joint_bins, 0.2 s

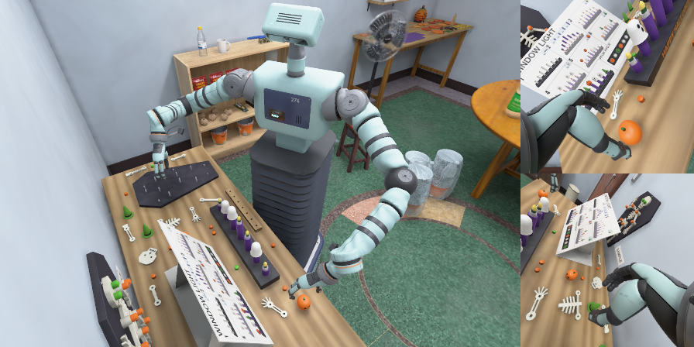R joints 9 62 3 118 93 -88 28, 421 -350 250, 0 0 -100, 91 42 0, 45, tips 12 11 104, 20 68 105, 5 68 105. L joints 50 56 -63 69 117 -47 -35, 540 284 86, -1 0 -100, -61 79 0, 69, tips 12 2 105, 20 -80 106, 5 -80 105. Torso joints 332. Base. Camera 994 382 957, -67 -37 -65, -47 88 -2

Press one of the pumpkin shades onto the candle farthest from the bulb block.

128 128 128 128 128 128 128 142 128 128 128 128 128 128 128 128 128 124 121 132 116 133 126 113 219 128 128 128 128 128 128 128 128 128 128 128 128 128
